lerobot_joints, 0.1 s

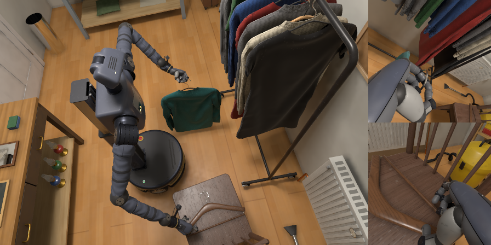R joints -34 43 6 66 -56 5 149, 273 -593 540, 33 26 -91, 62 -78 0, 28, tips 16 17 107, 16 76 108, 6 44 74, -10 40 66, -22 39 60. L joints 18 87 -71 114 54 23 98, 392 270 815, 17 -95 -26, -92 -24 30, 0, tips 17 -40 104, 20 -50 106, 6 -44 63, -10 -42 57, -22 -41 52. Torso joints 644. Camera 388 -767 2151, -3 48 -88, 98 -16 -12
{"right_j1.pos": -33.9, "right_j2.pos": 43.0, "right_j3.pos": 6.0, "right_j4.pos": 66.3, "right_j5.pos": -55.6, "right_j6.pos": 4.9, "right_j7.pos": 148.8, "right_grip.pos": 29, "right_thumb_x.pos": 15.8, "right_thumb_y.pos": 16.8, "right_thumb_z.pos": 106.6, "right_index_x.pos": 16.2, "right_index_y.pos": 76.5, "right_index_z.pos": 107.7, "right_middle_x.pos": 6.2, "right_middle_y.pos": 43.7, "right_middle_z.pos": 74.0, "right_ring_x.pos": -9.9, "right_ring_y.pos": 40.1, "right_ring_z.pos": 65.8, "right_little_x.pos": -21.6, "right_little_y.pos": 39.0, "right_little_z.pos": 59.7, "left_j1.pos": 17.6, "left_j2.pos": 87.3, "left_j3.pos": -71.2, "left_j4.pos": 114.1, "left_j5.pos": 54.1, "left_j6.pos": 22.8, "left_j7.pos": 98.1, "left_grip.pos": 0, "left_thumb_x.pos": 17.0, "left_thumb_y.pos": -40.3, "left_thumb_z.pos": 103.8, "left_index_x.pos": 19.5, "left_index_y.pos": -50.1, "left_index_z.pos": 106.1, "left_middle_x.pos": 6.5, "left_middle_y.pos": -44.1, "left_middle_z.pos": 63.3, "left_ring_x.pos": -9.8, "left_ring_y.pos": -42.5, "left_ring_z.pos": 57.1, "left_little_x.pos": -21.7, "left_little_y.pos": -41.3, "left_little_z.pos": 51.8, "t1.pos": 643.8}

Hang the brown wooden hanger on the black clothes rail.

{"right_j1.pos": -32.9, "right_j2.pos": 45.8, "right_j3.pos": 0.4, "right_j4.pos": 66.2, "right_j5.pos": -54.4, "right_j6.pos": 1.2, "right_j7.pos": 151.3, "right_grip.pos": 29, "right_thumb_x.pos": 15.7, "right_thumb_y.pos": 16.6, "right_thumb_z.pos": 106.4, "right_index_x.pos": 16.2, "right_index_y.pos": 76.5, "right_index_z.pos": 107.7, "right_middle_x.pos": 6.5, "right_middle_y.pos": 43.7, "right_middle_z.pos": 75.0, "right_ring_x.pos": -9.9, "right_ring_y.pos": 40.3, "right_ring_z.pos": 66.7, "right_little_x.pos": -21.2, "right_little_y.pos": 38.9, "right_little_z.pos": 60.4, "left_j1.pos": 17.7, "left_j2.pos": 87.3, "left_j3.pos": -71.1, "left_j4.pos": 114.2, "left_j5.pos": 54.2, "left_j6.pos": 22.6, "left_j7.pos": 97.9, "left_grip.pos": 0, "left_thumb_x.pos": 17.5, "left_thumb_y.pos": -39.3, "left_thumb_z.pos": 103.8, "left_index_x.pos": 20.0, "left_index_y.pos": -50.1, "left_index_z.pos": 106.1, "left_middle_x.pos": 6.5, "left_middle_y.pos": -45.2, "left_middle_z.pos": 60.6, "left_ring_x.pos": -9.9, "left_ring_y.pos": -43.0, "left_ring_z.pos": 55.4, "left_little_x.pos": -21.5, "left_little_y.pos": -42.1, "left_little_z.pos": 50.4, "t1.pos": 643.9}
